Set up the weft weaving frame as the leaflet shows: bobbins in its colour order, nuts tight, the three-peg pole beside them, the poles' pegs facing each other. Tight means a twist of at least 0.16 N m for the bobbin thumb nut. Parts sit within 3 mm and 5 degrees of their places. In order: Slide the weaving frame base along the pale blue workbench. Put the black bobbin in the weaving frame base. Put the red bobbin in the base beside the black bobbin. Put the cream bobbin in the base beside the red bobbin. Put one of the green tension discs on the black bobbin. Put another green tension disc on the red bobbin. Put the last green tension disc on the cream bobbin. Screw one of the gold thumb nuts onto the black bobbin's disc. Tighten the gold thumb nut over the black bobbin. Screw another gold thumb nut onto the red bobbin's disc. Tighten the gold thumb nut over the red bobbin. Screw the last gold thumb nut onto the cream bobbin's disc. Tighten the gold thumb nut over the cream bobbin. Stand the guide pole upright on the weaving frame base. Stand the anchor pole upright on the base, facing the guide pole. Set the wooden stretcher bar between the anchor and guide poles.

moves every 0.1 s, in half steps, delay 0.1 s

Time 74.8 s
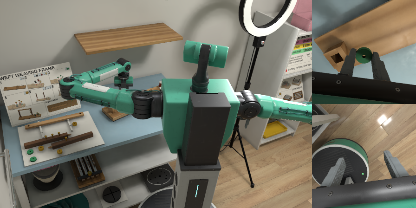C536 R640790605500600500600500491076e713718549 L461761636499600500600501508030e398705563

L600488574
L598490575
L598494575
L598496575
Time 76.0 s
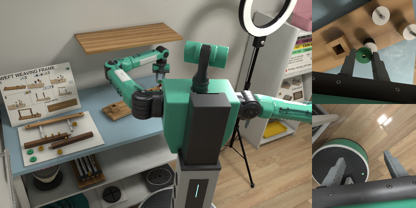C536 R641790605500600500600500491076e713718549 L517759678500600500600500509030e445706616

hold
hold
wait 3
L496498497
L496498495
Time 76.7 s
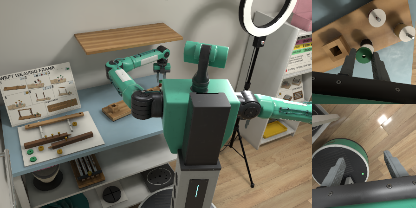C536 R641790605500600500600500491076e713718549 L517759679500600500600500508030e447706617

hold
hold
L497498499
hold
L502500495
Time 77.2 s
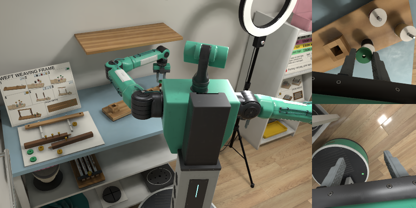C536 R641790605500600500600500491076e713718549 L517759678500600500600500509030e447706616

L506502490
L512508488
L515514486
L512516488
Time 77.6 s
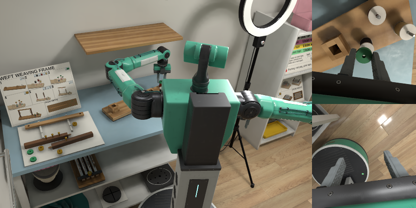C536 R641790605500600500600500491076e713718549 L518760677500600500600500509030e447706617

L504516494
L498512496
L498506496
L499502498500500500500
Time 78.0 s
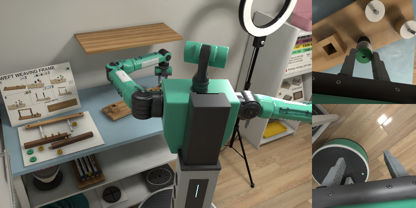C536 R641790605500600500600500491076e713718549 L520764676500600500600500508030e448709617

hold
hold
hold
L499504498
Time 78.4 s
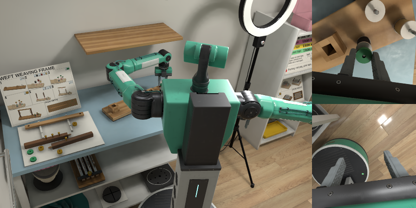C536 R641790605500600500600500491076e713718549 L520764676500600500600500508030e448709617

L499510498
L496518497
L496520497
L498518496
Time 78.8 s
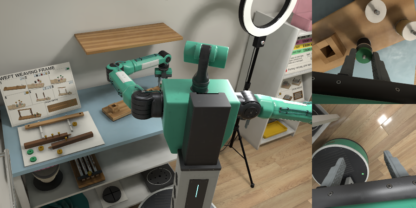C536 R641790605500600500600500491076e713718549 L520766676500600500600500508030e448710617

L499510498
L499504498
hold
hold
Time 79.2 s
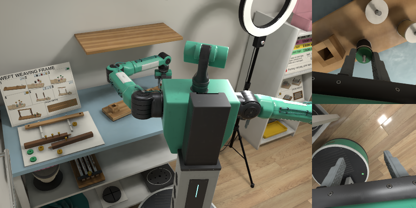C536 R641790605500600500600500491076e713718549 L520769676500600500600500508030e448712616

hold
L497498499500500500513
hold
hold
hold
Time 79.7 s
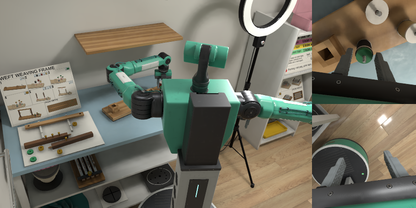C536 R641790605500600500600500491076e713718549 L520769676500600500600500508043e448712616

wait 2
L498490496e501488502
L497482495
L490472489
L482468480
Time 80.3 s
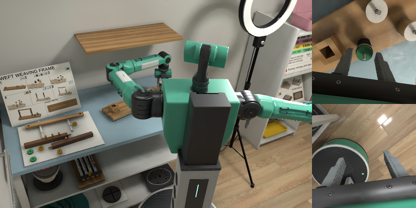C536 R641790605500600500600500491076e713718549 L520767675500600500600500508043e448709617

L464468462
L447474441500502500504
L429484421
L419492408500502500500
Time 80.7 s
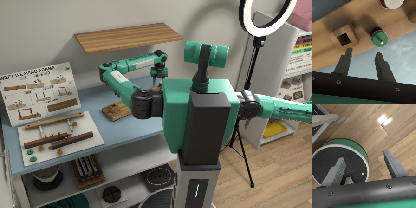C536 R641790605500600500600500491076e713718549 L513762668500600500600500508045e439707612

L413500402500504500500e405496421
L414502399
L414500399497502499500
L412500400497502499500
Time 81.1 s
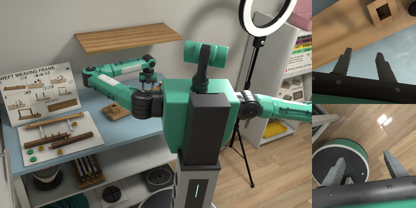C536 R640789605500600500600500491076e713718548 L496761649500600501600500506047e419707596

L411502401498504501500
L411504401
L409502402498502501500
L406502405498502501500
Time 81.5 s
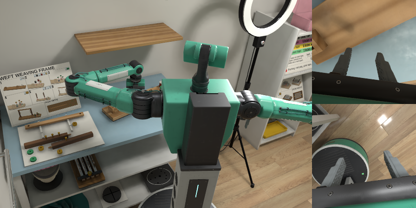C536 R640790605500600500600500491076e713718549 L475762626500600501600500504047e402706573

L403504409498504501500
L399504413
L399502418500502500500
L399502418500502500500
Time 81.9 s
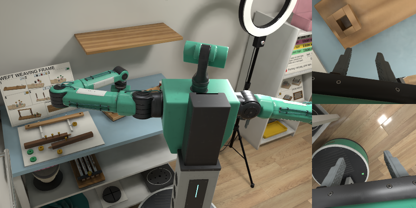C536 R640789604500600500600500491076e713718549 L457762610500600500600500502047e392703543

L397502418500504500500
L397504418e513476361
L397502418498502501500
L397502418498502501500
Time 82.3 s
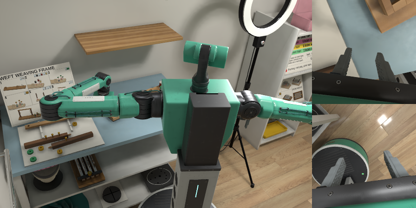C536 R640789604500600500600500491076e713718549 L435763593500600500600500500047e392697511

L397504418
L397504418501502502500e543480395
L398504420501504502500e544488410
L398506420e542488425
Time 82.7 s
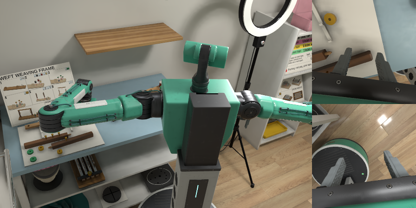C536 R640789604500600500600500491076e713718549 L410764574500600500600500498047e400692486

L397508423500502500500e538486440
L396510421500504500500e534488451
L395510424e529496458
L395508424499502503500e522502467
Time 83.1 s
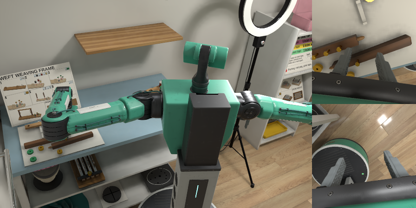C536 R640789605500600500600500491076e713719549 L388766558501600500600499495047e408690471

L394510422499502503500
L397512423
L397510423501502502500
L400510426501504502500e501512497
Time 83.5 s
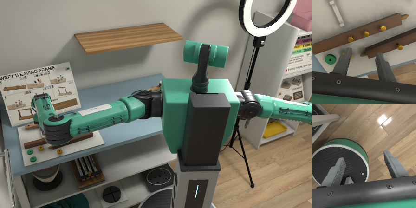C536 R640789604500600500600500491076e713719549 L365769543501600500600499494047e412690466

L411508434e498514501
L428506446e493512508
L450504464
L470502479498502501500
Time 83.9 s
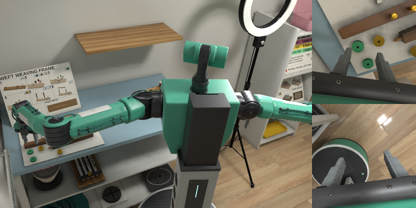C536 R640789604500600500600500491076e713719549 L349771531501600501600499492047e412692466

hold
L498498496
hold
hold
hold
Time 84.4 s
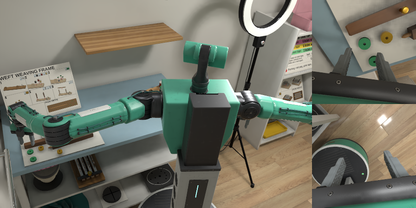C536 R640789604500600500600500491076e713719549 L345771528500600500600500491047e411692467

hold
L504498500
hold
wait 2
L502506499
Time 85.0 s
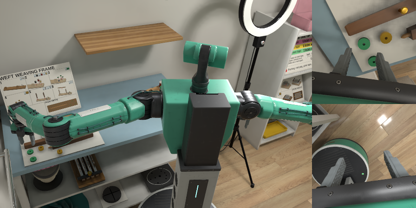C536 R640789604500600500600500491076e713719549 L345771528500600500600500491047e411692467

L502518499
L500536500
L500552500
L500554500
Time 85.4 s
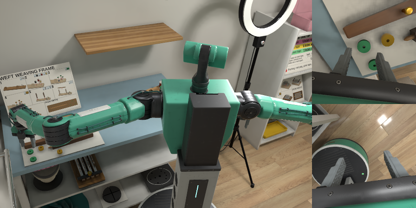C536 R640789604500600500600500491076e713719549 L345775528500600500600500491047e410693468

L502546499
L502530499
L502516499
hold
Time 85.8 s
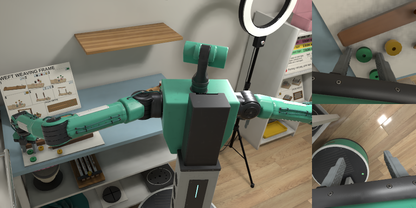C536 R640789604500600500600500491076e713719549 L345786529500600500600500491047e408695470

hold
L502498499501500502460
L501498497501500502460
L501498497500500500463
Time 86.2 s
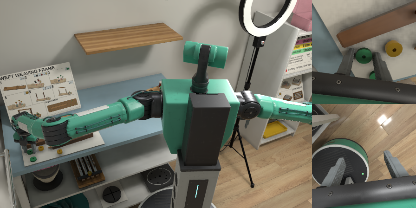C536 R640789604500600500600500491076e713719549 L345786529500600500600500491031e408695470

hold
hold
hold
L502490499
L503480501
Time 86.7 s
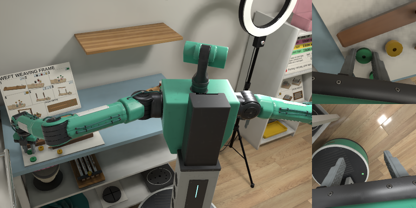C536 R640789604500600500600500491076e713719549 L345786528500600500600500491030e408695470

L510468506e508496489
L523456516e511492486
L543448530e511486486
L561444544e513480485
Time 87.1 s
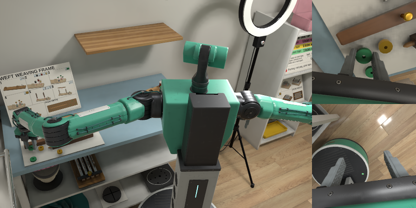C536 R640789604500600500600500491076e713719549 L348779531500600500600500491030e410694468

L579446560e510482489
L593448569e504484498
L597450573e499488503
L600450574e494492510
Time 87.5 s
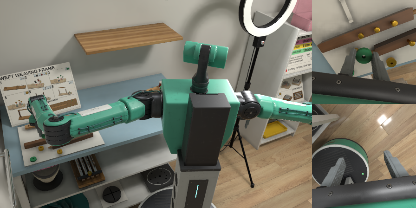C536 R640790604500600500600500491076e713719549 L365768544499600500600501491030e412690466

L601450576e488494517
L601452576e482496526
L599452577e475502532
L601452576e469510546
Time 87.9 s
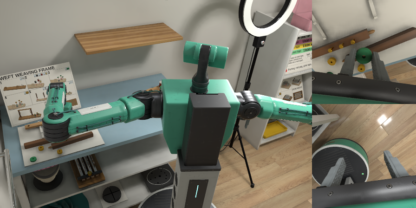C536 R640790604500600500600500491076e713719549 L386758559499600500600501491030e410689469

L599456577
L598466580
L593478584501502497500
L591492589
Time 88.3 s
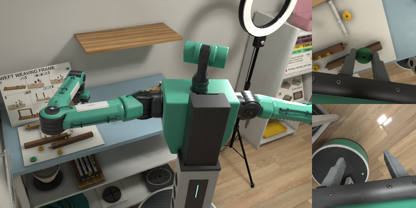C536 R640789604500600500600500491076e713719549 L404750574499600500600501491030e402690481

L589506593
L588516596
L587520598
L587520598
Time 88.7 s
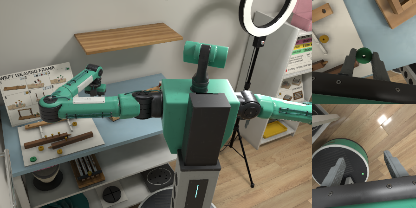C536 R640789605500600500600500491076e713719549 L426751596500600500600500491030e393694505

L586520596
L586520596500502500500
L586520596e514528646
L587520598e524524639
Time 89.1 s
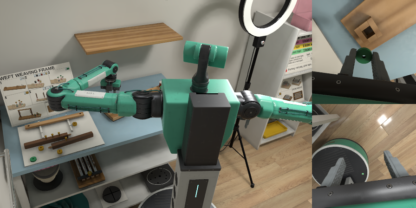C536 R640789605500600500600500491076e713718549 L444756617500600499599500490030e391702536

L585516599
L586520596
L586520596
L583520596
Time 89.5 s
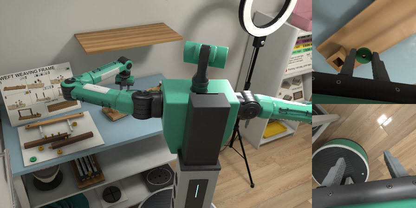C536 R640789605500600500600500491076e713718549 L463761638500600499599500490030e399708566

L584516597502494499500
L586510596502486499500
L586502596502474499500e583506600
L586496596502462499500e589502593
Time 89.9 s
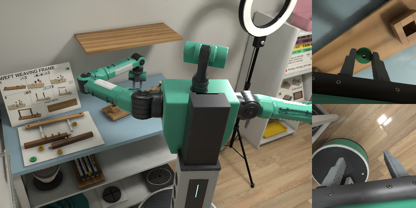C536 R640790605500600500600500491076e713718549 L481764658500600499600500497030e414713590

L585490599502452499500e598498590
L584486597502448499500
L584484597503446501500
L582484594503446501500
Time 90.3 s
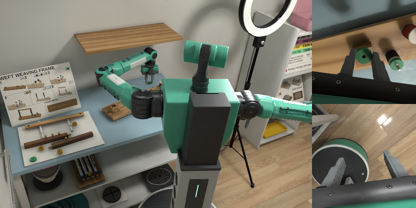C536 R641790605500600500600500491076e713718549 L500762679500600499595500531030e435712609

L573486583502450499500
L556488566502460499500
L536492547502472499500
L520494528502482499500
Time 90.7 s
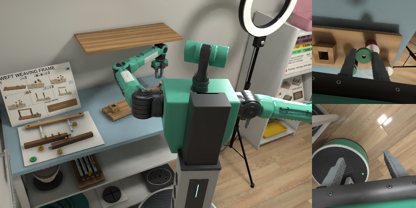C536 R641790605500600500600500491076e713718549 L515760696500600499580501560030e457711620

L506496513
hold
hold
hold
